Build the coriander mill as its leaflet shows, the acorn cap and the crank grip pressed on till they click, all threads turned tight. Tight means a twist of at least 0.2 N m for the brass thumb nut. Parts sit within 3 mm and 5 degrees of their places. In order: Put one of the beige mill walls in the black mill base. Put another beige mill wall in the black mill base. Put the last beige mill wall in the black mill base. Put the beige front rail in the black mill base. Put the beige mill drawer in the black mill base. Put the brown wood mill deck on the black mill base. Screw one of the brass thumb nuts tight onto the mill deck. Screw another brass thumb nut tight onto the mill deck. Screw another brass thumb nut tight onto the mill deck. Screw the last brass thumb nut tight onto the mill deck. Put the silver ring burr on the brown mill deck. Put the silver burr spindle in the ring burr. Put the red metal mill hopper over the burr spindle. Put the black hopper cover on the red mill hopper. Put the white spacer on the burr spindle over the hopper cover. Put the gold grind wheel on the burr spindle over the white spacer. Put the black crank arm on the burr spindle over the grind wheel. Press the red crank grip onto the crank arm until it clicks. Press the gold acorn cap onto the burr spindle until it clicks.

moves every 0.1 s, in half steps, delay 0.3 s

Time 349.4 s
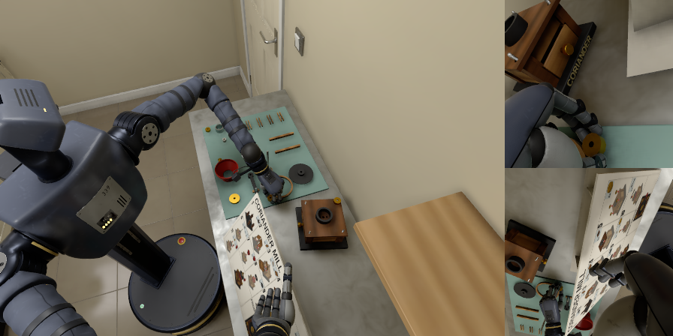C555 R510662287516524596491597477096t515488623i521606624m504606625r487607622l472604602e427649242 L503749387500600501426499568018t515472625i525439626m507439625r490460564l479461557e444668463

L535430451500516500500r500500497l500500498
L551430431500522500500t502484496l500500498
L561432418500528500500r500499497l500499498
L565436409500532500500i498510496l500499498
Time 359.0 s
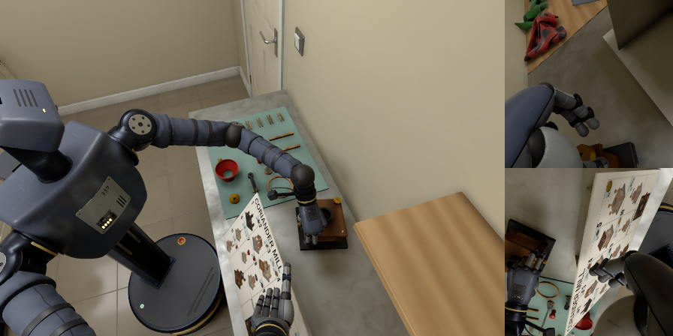C555 R509661287516524596491597477096t515488623i521606624m504606625r487607622l472604602e427650242 L533727339501600500471500596031t515476625i524430626m506430626r490460566l478461559e473689420

L457500517t499499500e481502548
L421498485
L446500466
L497502462
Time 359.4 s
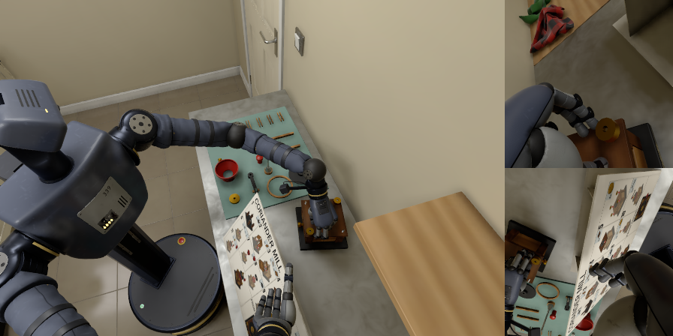C555 R510662287516524596490597477096t515488623i521606624m504606625r487607622l472604602e427650242 L540727346500600500471500596031t515476624i524430626m506431626r490460566l478461559e475687418

L546500483
L564502512
L548500537
L511498541t496494499
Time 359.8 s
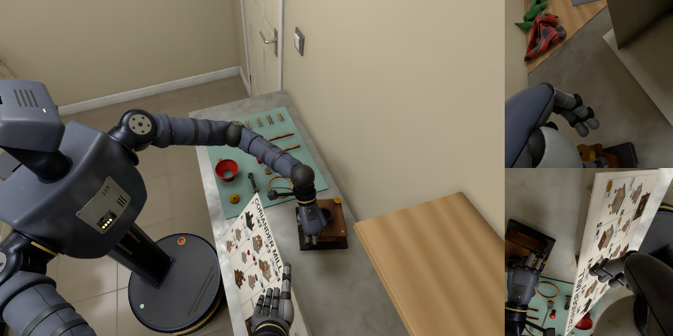C555 R509661287516524596491597477096t515488623i521606624m504606625r487607622l472604602e427650242 L533727339500600500472500596031t515477625i524430626m506430626r490460566l478461559e473689420

L457500517t499498500
L421498485t500499500
L447500464
L497500462
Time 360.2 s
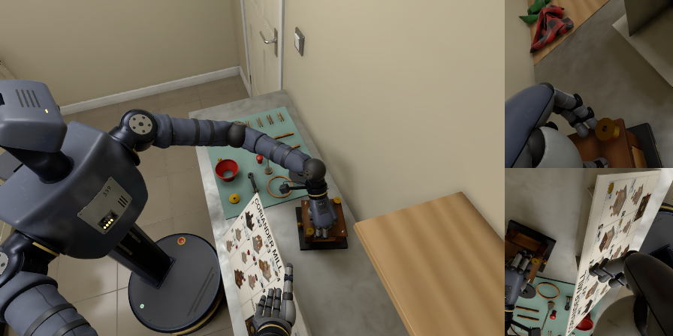C555 R510662287516524596491597477096t515488623i521606624m504606625r487607622l472604602e427650242 L539727346500600500471500596031t515476625i524430626m506431626r490460566l478461559e475687418

L546500483
L564502512
L549500535
L511500539t495495499
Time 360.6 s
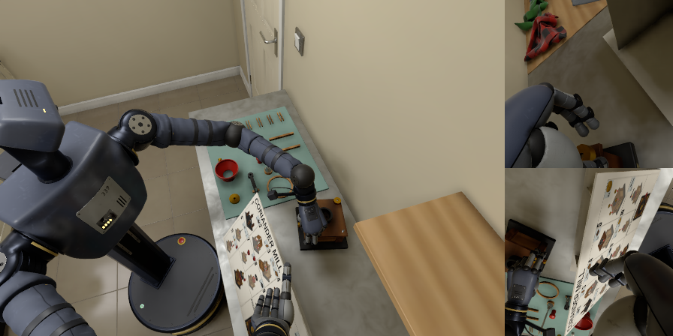C555 R509661287516524596491597477096t515488623i521606624m504606625r487607622l472604602e427650242 L533727339500600500472500596031t515476625i524430626m506430626r490460566l478461559e473689420

L457500517t499499500
L423498486
L446500466t501500500
L497500462
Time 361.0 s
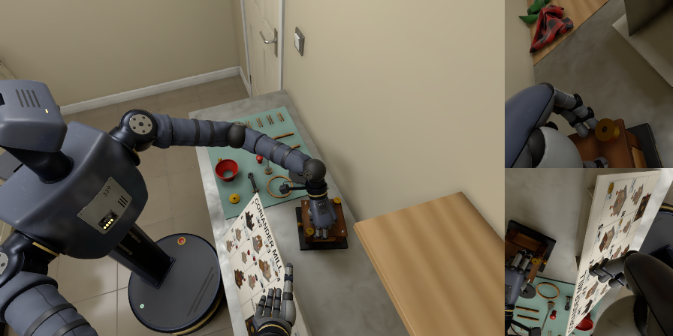C555 R510662287516524596490597477096t515488623i521606624m504606625r487607622l472604602e427650242 L539727346500600500471500596031t514476625i524430626m506431626r490460566l478461559e475687418

L546498483
L565502510
L549502535
L511500541t495495499
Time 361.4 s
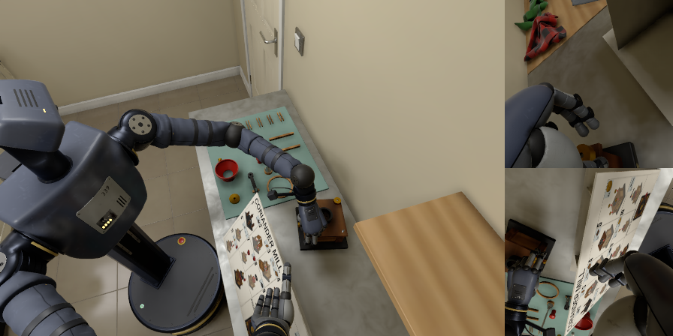C555 R509661287516524596491597477096t515488623i521606624m504606625r487607622l472604602e427650242 L533727339500600500471500596031t515476625i524430626m506430626r490460566l478461559e473689420

L457500520e481500548
L421498485t499500500
L445500463
L497502462t501500500
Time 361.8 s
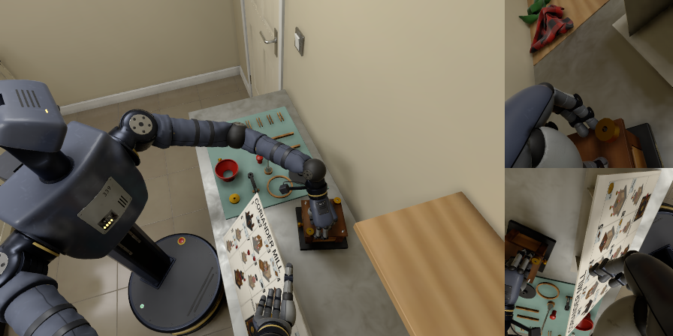C555 R510662287516524596491597477096t515488623i521606624m504606625r487607622l472604602e427650242 L540727346500600500471500596031t515476625i524430626m506431626r490460566l478461559e475688418

L545500484
L566502513
L549500535
L511500539t495495499
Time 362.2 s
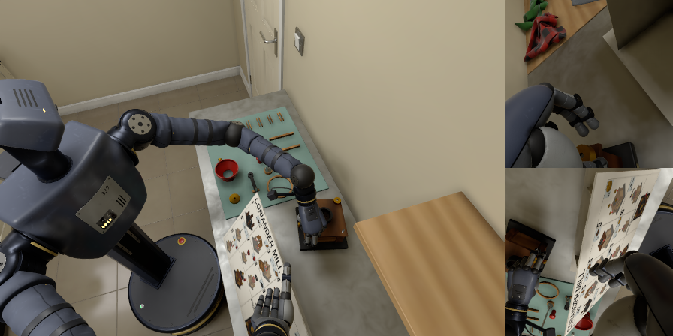C555 R509661287516524596491597477096t515488623i521606624m504606625r487607622l472604602e427650242 L533727339500600500472500596031t515476625i524430626m506430626r490460566l478461559e473689420

L457500517t499499500
L420498489m500499500
L434500484
L468502493m501504499
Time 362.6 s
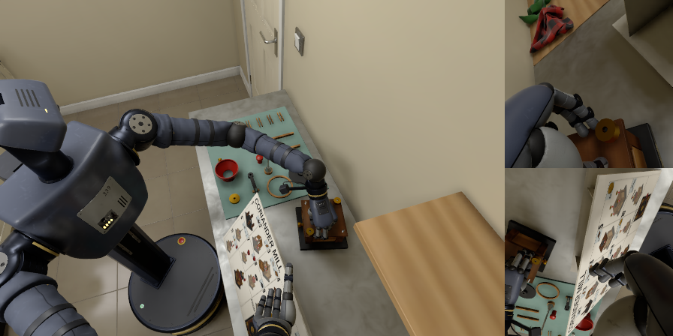C555 R510662287516524596491597477096t515488623i521606624m504606625r487607622l472604602e427650242 L539728346500600500471500596031t515476624i524430626m506431625r490460566l478461559e475687418

Lm500503499
hold
hold
hold
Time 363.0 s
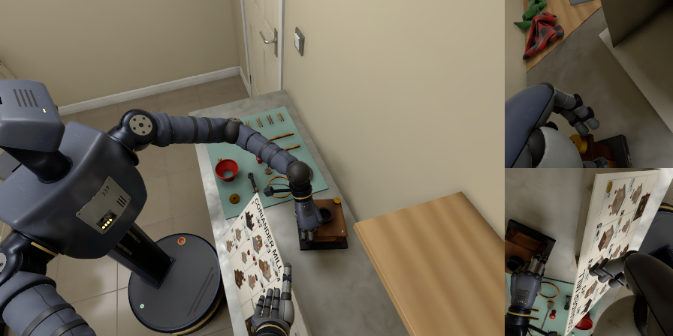C555 R510662287516524596491597477096t515488623i521606624m504606625r487607622l472604602e427650242 L529727344501600500471500596032t515476625i524430626m506430626r490460566l478461559e471689424

L512498481
L528500466
L551500483
L563500510
